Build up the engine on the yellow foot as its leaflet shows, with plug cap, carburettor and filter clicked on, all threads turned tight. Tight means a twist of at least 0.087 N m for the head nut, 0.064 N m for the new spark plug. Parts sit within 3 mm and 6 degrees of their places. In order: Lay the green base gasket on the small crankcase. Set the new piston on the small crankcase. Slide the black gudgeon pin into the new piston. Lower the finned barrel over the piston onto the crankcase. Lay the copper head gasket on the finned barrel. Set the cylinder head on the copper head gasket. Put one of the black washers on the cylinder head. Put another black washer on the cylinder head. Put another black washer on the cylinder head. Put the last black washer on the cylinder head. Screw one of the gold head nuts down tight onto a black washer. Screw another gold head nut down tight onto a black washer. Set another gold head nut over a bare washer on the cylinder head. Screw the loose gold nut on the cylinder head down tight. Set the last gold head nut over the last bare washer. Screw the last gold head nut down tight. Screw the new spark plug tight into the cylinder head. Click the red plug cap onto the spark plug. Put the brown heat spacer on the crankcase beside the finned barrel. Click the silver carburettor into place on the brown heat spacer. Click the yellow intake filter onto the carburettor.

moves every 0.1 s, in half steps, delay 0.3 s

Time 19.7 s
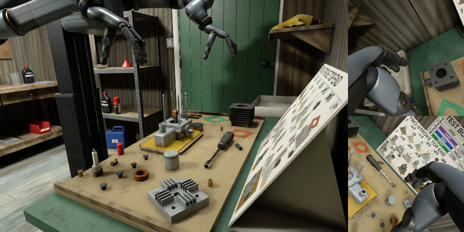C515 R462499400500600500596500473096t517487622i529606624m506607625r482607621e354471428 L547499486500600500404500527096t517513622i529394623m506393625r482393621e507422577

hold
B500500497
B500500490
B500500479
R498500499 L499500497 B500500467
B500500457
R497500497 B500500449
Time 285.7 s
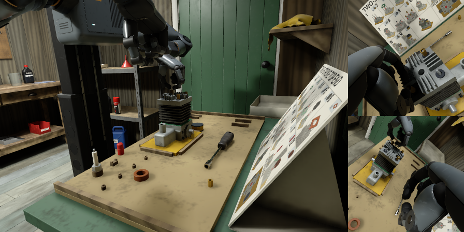C515 R481503367500600500551499586000t518536607i525557609m506544575r487540567e392469378 L495527444500600500414500551003t517468607i525440609m506456575r487460567e510485541

Le452550513
Le436562515
L497500501e429560511
Le426554508
Le423550504
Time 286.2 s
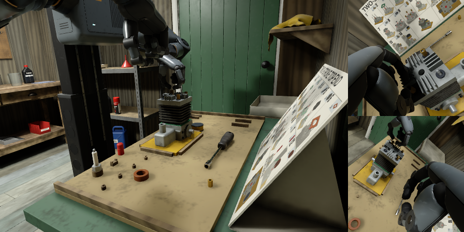C515 R482503367500600500551500586000t518536607i525557609m506544575r487540567e393469378 L495527444500600500414500551003t517468607i525440609m506456575r487460567e505490542

Le419546500
Le436532499
hold
hold
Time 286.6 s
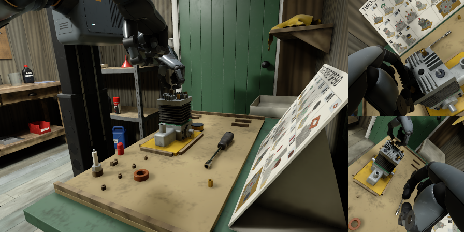C515 R481503367500600500551500586000t518536607i525557609m506544575r487540567e393469378 L495527444500600500414500551003t517468607i525440609m506456575r487460567e489502543

hold
L501504503500480500500
L499506502500458500500
L497506501500444500500
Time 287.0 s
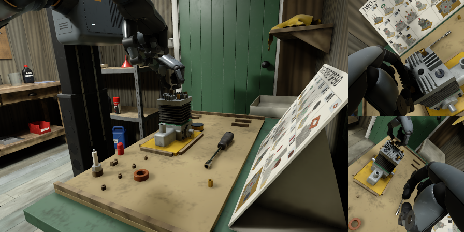C515 R481503367500600500551500586000t518536607i525557609m506544575r487540567e393469378 L495527444500600500414500551003t517468607i525440609m506456575r487460567e481506543

L497506501500442500500
L499510502500454500500
R500500500 L499512502500474500500t501497500i500503500
L501508503501488498500t500495500i499505500
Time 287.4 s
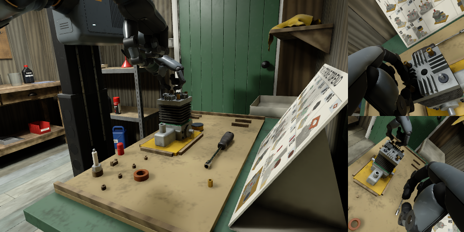C515 R481503367500600500551500586000t518536607i525557609m506544575r487540567e393469378 L495528444500600499404500527003t517468607i525440609m506456575r487460567e476508537

Li499505500
L500502500500500500500t500501500
Lt501498498i500502498m500500499
L500502500t502495497i500504497m500500497r500500497
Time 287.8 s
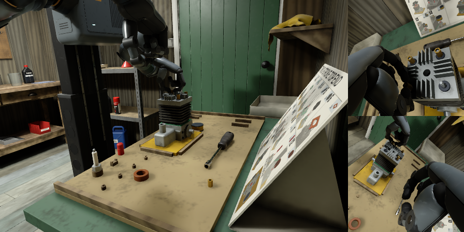C515 R481503367500600500551500586000t518536607i525557609m506544575r487540567e392469378 L495530444500600499400500504000t517466608i525443609m506456575r487460567e470509532

L500502500500508500500t502492496i500506496
L503500499500550500500t501495498i500504498m500500497r500500497e539490544
L503500497502594501500m500500497r500500497
L503500497500616500500t501495498m500500497r500500497e585462594
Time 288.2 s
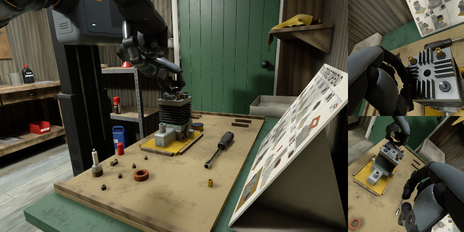C515 R481503367500600500551500586000t518536607i525557609m506544575r487540567e392469378 L495530444500600499400500504000t517466607i525444608m506456574r487460566e470509532

L503500497499620502500t502494497i500505497m500500497r500500497
L502500496499620502500t502493497i500506497m500500497r500500497
L500500496499620502500m500500497
L499500497499618502500m500500497r500499498
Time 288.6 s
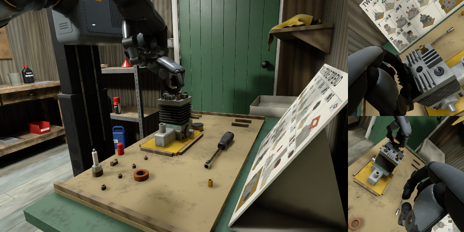C515 R481503367500600500551500586000t518536607i525557609m506544575r487540567e392469378 L495530444501600500418501557000t517465607i525444608m506456570r487460562e482505546

L499500497499616502500t501494498m500500497
L499500497499614502500
L499500497499614502500m500499498r500499499
L498500499502614501500
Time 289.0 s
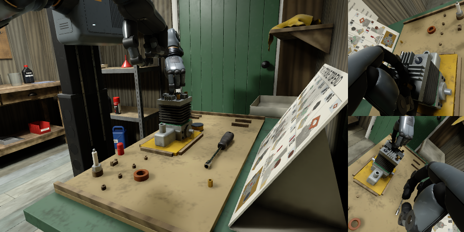C515 R481503367500600500551500586000t518536607i525557609m506544575r487540567e392469378 L495530443501600500492500600000t518465607i525444609m506456566r487460558e502490556

L496500498502618501500
L496500500501620503500
L496500500501622503500t501495498i500506497r500499499
L495500502502620501500t500498499i500503499
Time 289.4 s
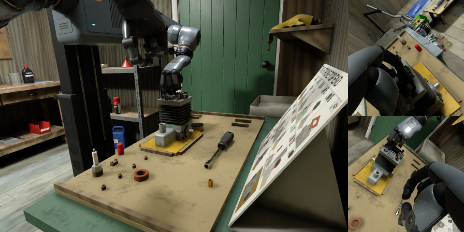C515 R481503366500600500551500586000t518536607i525557609m506544575r487540567e392469378 L495530442501600500569499572000t518465607i525443609m506455563r487458557e518473546

L497498503500614500500t500501500i500499500r500501500
L499498502500542500500r500501501
L503498499503448499500t500502500i500498500
L505500502503394499500
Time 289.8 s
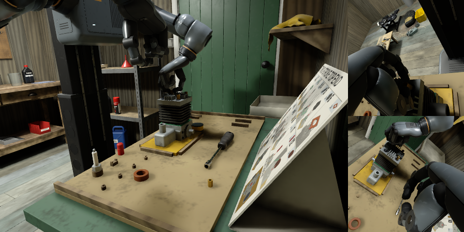C515 R481503366500600500551500586000t518536607i525557609m506544575r487540567e392469378 L494530442500600499598500482000t517465607i525443609m506455563r486457556e519468519

L506498505500382500500
L505498502498380499500
L504500500498380499500
L503500499497384501500
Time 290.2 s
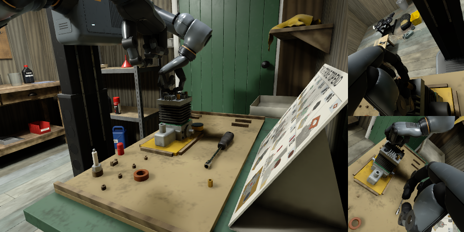C515 R481503366500600500551500586000t518536607i525557609m506544575r487540567e392469378 L494530442501600501598499519002t517467607i525441609m506455563r487458557e519471534

L502500501497388501500t500499500i500501499
L501500503498390499500
L500500504498388499500e422586535
L500500504498384499500
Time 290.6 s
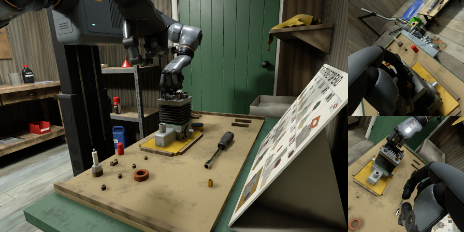C515 R481503367500600500551500586000t518536607i525557609m506544575r487540567e393469378 L495530443501600501558499582003t517467607i525441609m506455563r487458557e517474549

L499498502499380497500
L499498502499380497500t500496500i500499500m500501512r500501510
L499500502499378497500
L497502501501378498500t501500500i500501500e414558410
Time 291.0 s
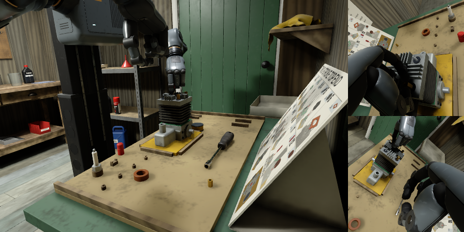C515 R481503367500600500551500586000t518536607i525557609m506544575r487540567e392469378 L496530444499600501479499598002t517466607i525441608m506455563r487458557e502490557

L496502500502378496500t501498499i499504499m500500501r500500501
L496500498502432496500t502495497i500506498m500500497r500500497
L500500496501526498500t502493496i500505497
L503500497501594498500t502494497i500505498m500500497r500500497e571468576
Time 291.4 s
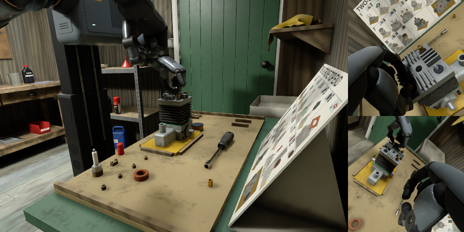C515 R481503367500600500551500586000t518536607i525557609m506544575r487540567e392469378 L496530444499600499411499545000t516465608i525441608m506456574r487459567e482505544

L506498501500616500500t502493497m500500497r500500497
L505498498500620500500m500500497r500500497
L502500495500622500500i500506497m500500497r500500497e593420560
L501500494500620500500m500500497r500500497
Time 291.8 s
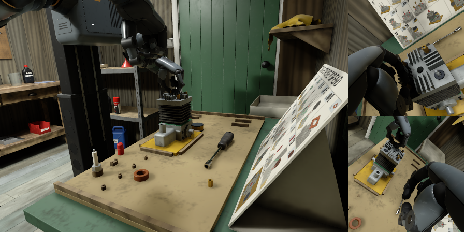C515 R481503366500600500551500586000t518536607i525557609m506544575r487540567e392469378 L495530444500600499412500548000t517465607i525444607m506456571r487459564e483505544

L500498496499616502500
L499498497499614502500m500500497r500499498
L499500497501610503500e572414458
L499500497501610503500
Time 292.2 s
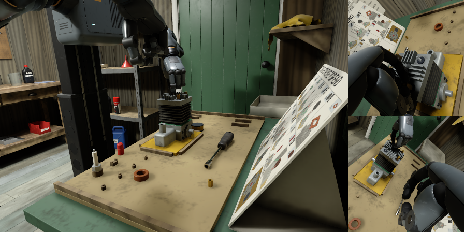C515 R481503367500600500551500586000t518536607i525557609m506544575r487540567e392469378 L495530443501600500492500600000t517465607i525443608m506456567r487459559e507484556

L499500497499612502500t501493498m500499499r500499499
L497500497500614500500
L496498498502618501500
L496498500502620501500t501496498i500505498
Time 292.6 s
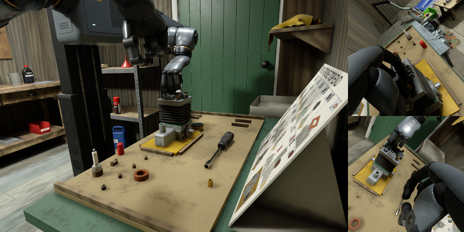C515 R481503366500600500551500586000t518536607i525557609m506544575r487540567e392469378 L495530443501600500560499580000t517464607i525443608m506456564r487458558e518472549

L496500500502622501500t501499499i500502499
L496498500502598501500t500501500i500499500
L498498499502512501500t500502500
L502498501500428500500i500499500
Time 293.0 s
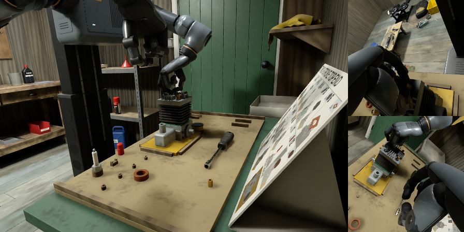C515 R481503366500600500551500586000t518536607i525557609m506544575r487540567e392469378 L494530442501600499600499496000t517464607i525443609m506455564r486458557e520467522

L505498504500390500500
L506500505500382500500e505508608
L504500502500382500500i500500499
L503500499498384499500
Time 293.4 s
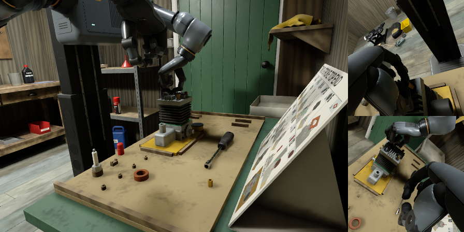C515 R481503366500600500551500586000t518536607i525557609m506544575r487540567e392469378 L494530442501600500600499504001t517466607i525441609m506455564r486458557e520468529

L503500499497388501500
L501500503497390501500e459548571
L500498504498390499500
L498498504498388499500
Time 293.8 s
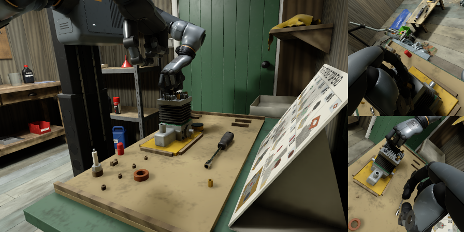C515 R481503367500600500551500586000t518536607i525557609m506544575r487540567e393469378 L495530443501600501570498571002t517466607i525440608m506455564r486458557e520469545

L499500502498384499500
L499500502499380497500t500499501i500499501m500501506r500502505
L499500502499378497500t500495501m500501511r500502510
L497500501499380497500
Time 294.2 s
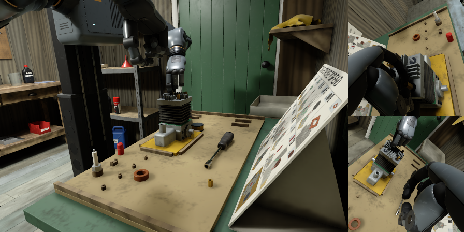C515 R481503367500600500551500586000t518536607i525557609m506544575r487540567e392469378 L496530443499600501496499600002t517466607i525441608m506455564r486458557e509483556

L497500501502414496500t501500499i500501500
L498500499502462496500t502498498i500503499m500499500r500500499
Lt502495496i499506497m500500497r500500497
Lt502493496i500506497
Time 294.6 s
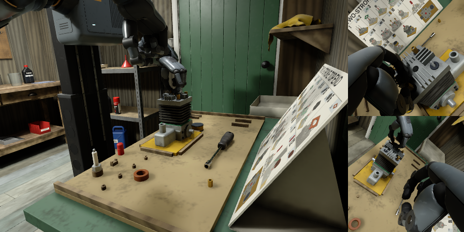C515 R481503367500600500551500586000t518536607i525557609m506544575r487540567e392469378 L495530444499600499416500554000t516464609i525440609m506457574r487460566e487503545

L500500500500498500500m500500497r500500497
L498500499500464500500t502492497m500500497r500500497
L498500499502420501500t502493497m500500497r500500497e446526427
L499500497502460501500m500500497r500500497
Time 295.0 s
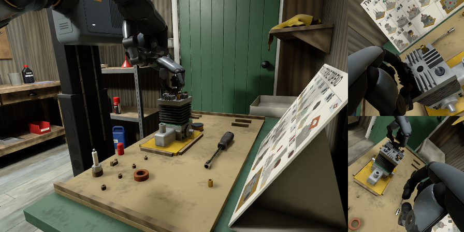C515 R481503367500600500551500586000t518536607i525557609m506544575r487540567e392469378 L495530444500600499412500547000t516464607i525443607m506456572r487460564e486504544

L502500495501546498500i500504498m500500497
L504500495500602500500m500500497r500499497e574460582
L505500498500618500500m500500497
L502500495500620500500
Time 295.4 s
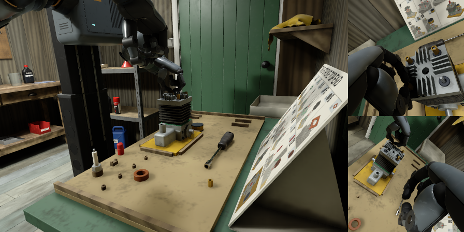C515 R481503366500600500551500586000t518536607i525557609m506544575r487540567e392469378 L495530445500600499402500518000t516464607i525443608m506456568r487460560e480507536

L499500493500620500500t502493498i499506498m500499498r500499499e589414556
L497500492499620502500
L496500494499618502500r500499499
L497500497499612502500
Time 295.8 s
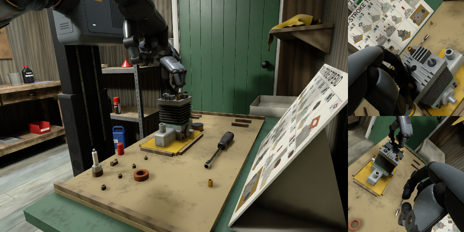C515 R482503367500600500551500586000t518536607i525557609m506544575r487540567e392469378 L496530444501600500445500583000t516463607i525443608m506456565r487459557e496496553

L497500497499606502500e563418454
L496500498501606503500
L494500499501610503500
L494500499501614503500
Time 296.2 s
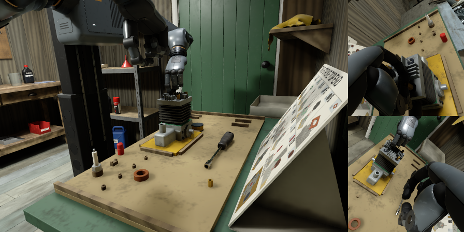C515 R482503367500600500551500586000t518536607i525557609m506544575r487540567e392469378 L496530443501600500527500596000t516463607i525443608m506455563r486458556e515475554

L493500501501618503500
L493500501500620500500t502496498i500504497
L494500504500620500500t501499500i500501500
L496498505500590500500t500501500i500499500
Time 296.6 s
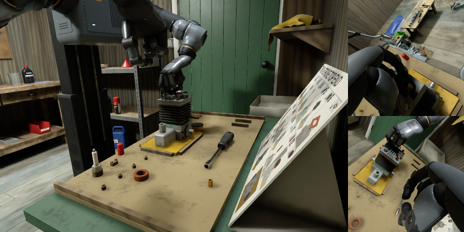C515 R481503366500600500551500586000t518536607i525557609m506544575r487540567e392469378 L495530442501600500588499547000t516463607i525443609m506455563r486457556e522466538

L499498502500502500500t500501500i500498500
L504498502501420498500t500502500i500498500
L507500503500384500500e514506603
L507500503498380499500
